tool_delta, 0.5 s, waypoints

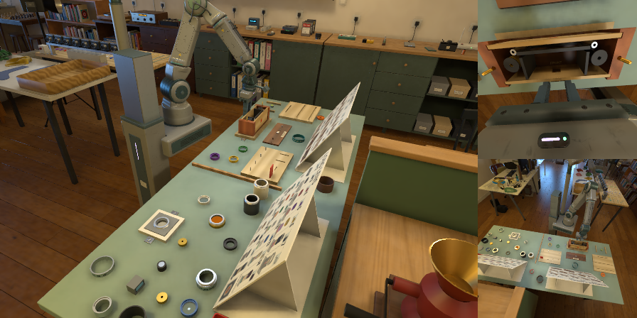R 50 601 1360, -6 100 3, -41 0 -91, 29. Base. Camera 680, 1 54 84, 100 -2 0

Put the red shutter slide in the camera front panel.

R500500500500500500515 B500500500
